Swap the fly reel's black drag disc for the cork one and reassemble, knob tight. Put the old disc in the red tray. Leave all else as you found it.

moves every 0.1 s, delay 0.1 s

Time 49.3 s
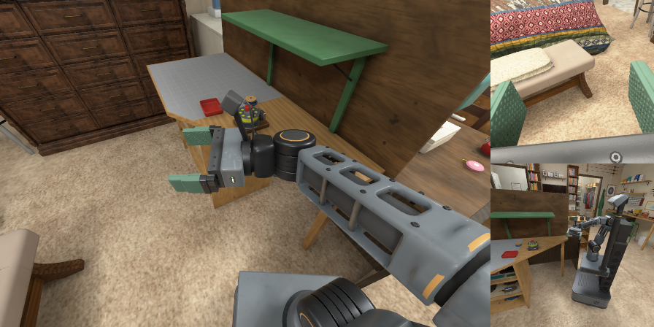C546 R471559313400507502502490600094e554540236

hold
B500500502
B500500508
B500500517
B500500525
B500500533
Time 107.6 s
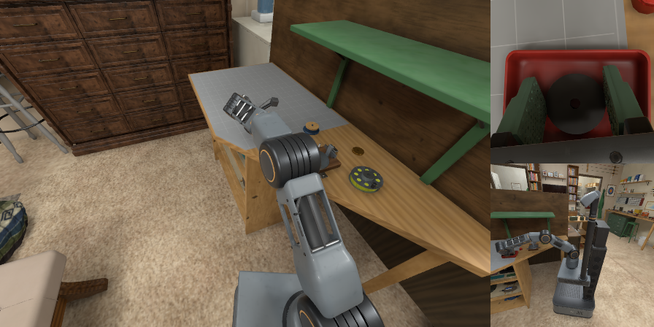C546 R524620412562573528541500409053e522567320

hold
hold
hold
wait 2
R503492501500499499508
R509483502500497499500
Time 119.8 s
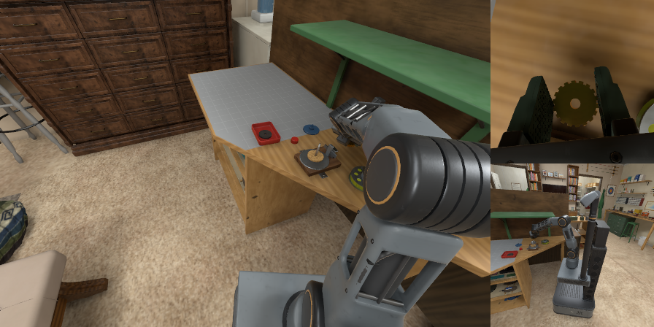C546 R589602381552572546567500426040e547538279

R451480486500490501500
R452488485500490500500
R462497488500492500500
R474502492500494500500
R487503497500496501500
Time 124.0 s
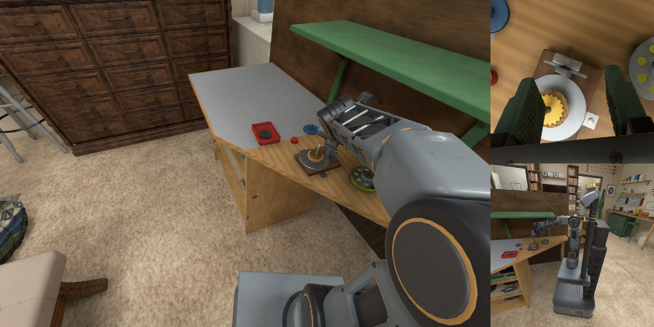C546 R575595367544574551576500435056e543536261

R540520479499506500500
R538521480499506500500
R535520481500506500500
R527516485500504500500
R518511490500503500500
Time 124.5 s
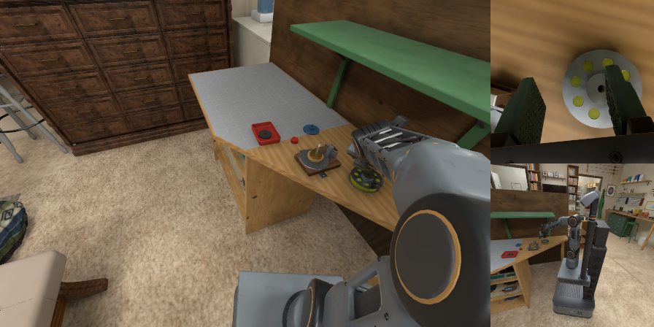C546 R598606355548575545568500426056e544536262

R509505495
hold
hold
hold
R499508500500500500495
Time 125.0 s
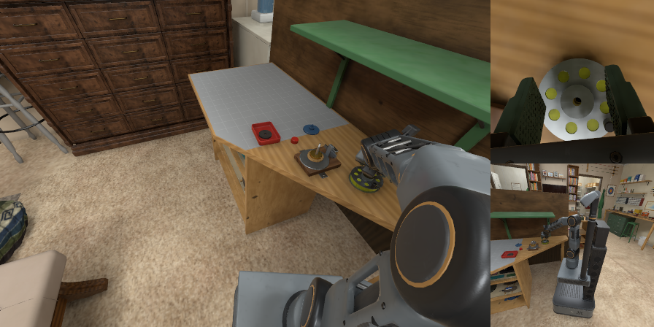C546 R601608353549575544566500425056e544536262

R499516500
R500518500
R500513500
R499508500
hold
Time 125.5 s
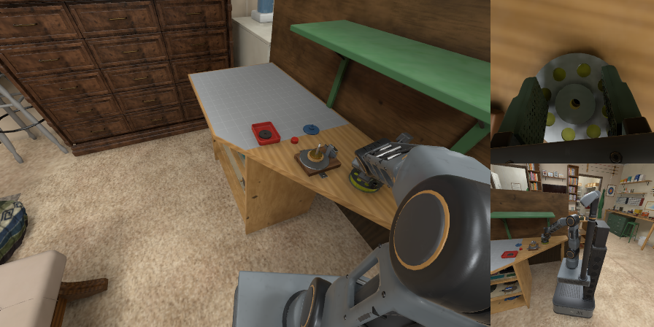C546 R601615353549575544566500425051e546536265

R500500500
R500500500500500500473
hold
R500500500
hold
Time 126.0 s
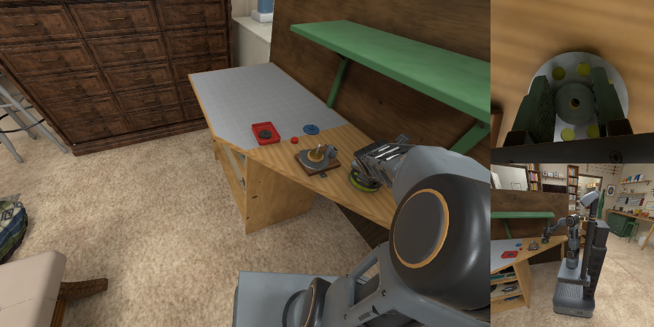C546 R601616353549575544566500425035e546536265

hold
hold
R499490501500499500500
R495480503500498500500
R486470508500496500500
R477464513499494500500
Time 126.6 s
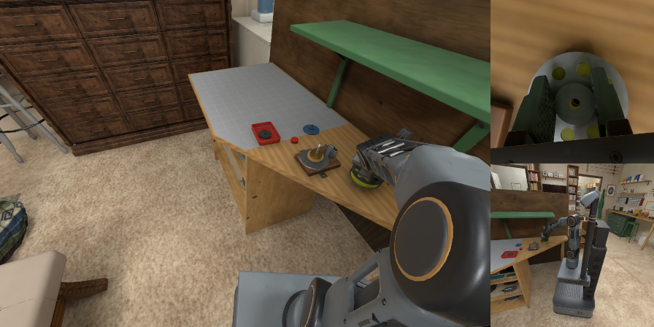C546 R598608355548575545569500427034e544536262

R471460516500491500500
R468462519500490500500
R463468521500489500500
R458477524500488500500
R456488525500487500500
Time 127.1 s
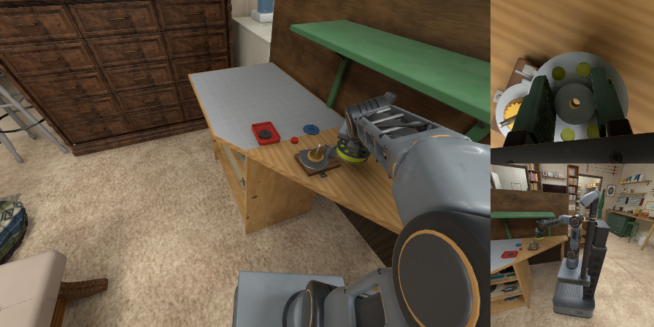C546 R579590365539575553581499442034e543536258

R457497524500487501500
R466502519501490501500
R477504513501493500500
R488504507
hold
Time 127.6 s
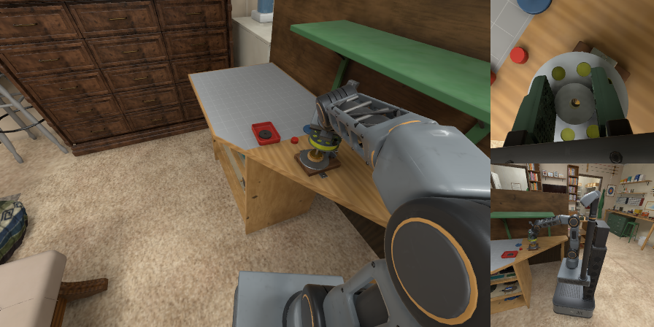C546 R563590374530575559589500455034e544536262

hold
hold
R499500499
R497500499500499500500
R497501499
R499503500
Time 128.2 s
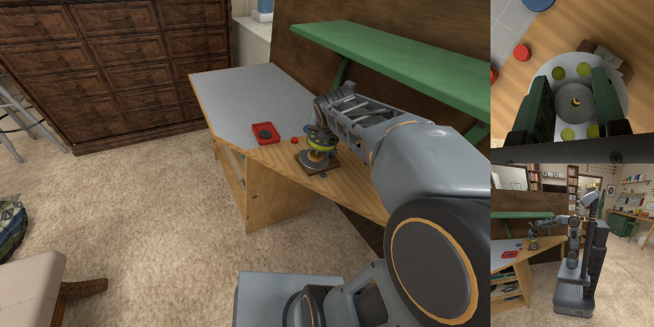C546 R562590374529575559590500456034e543536262

R500505500
R500508500
R500509500
R500511500
R500513500
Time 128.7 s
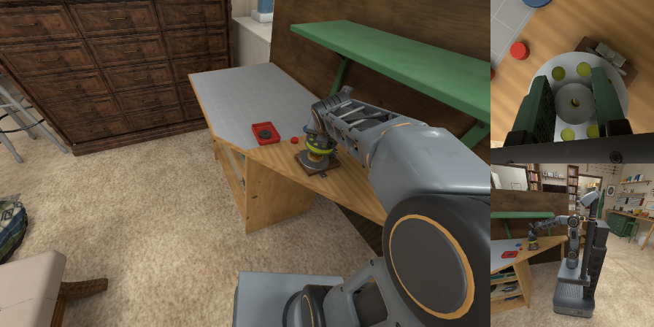C546 R562594374529575559590500456034e544536263

R500515499
R500516500
R500516500
R500512500
R500506499
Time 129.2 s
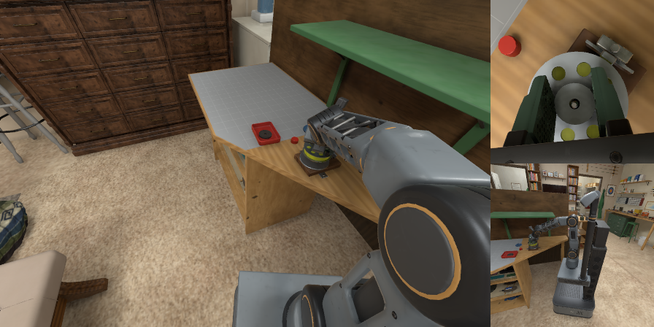C546 R562603374529575559590500456034e544536266

hold
R500501500
R500500500
hold
R500500500500500500517
hold
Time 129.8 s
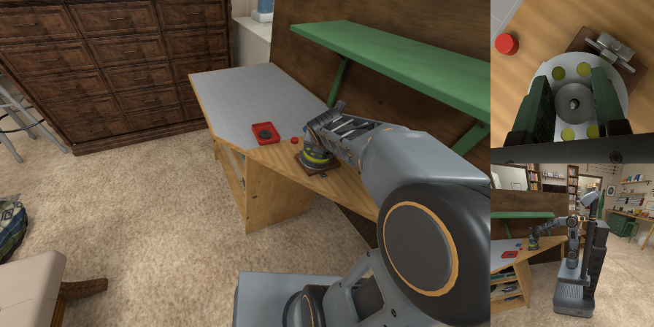C546 R562604374529575559590500456034e544536266

hold
hold
hold
hold
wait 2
R500491500
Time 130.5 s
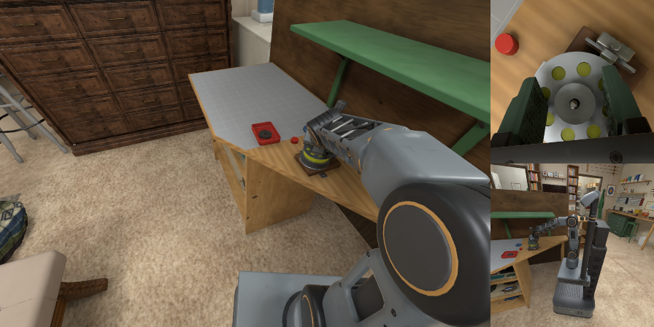C546 R562604374529575559590500456051e544536266

R500483501499500500497
R498482507496500501500
R494486515493500502500
R490493523489500502500
R488500528485499503500
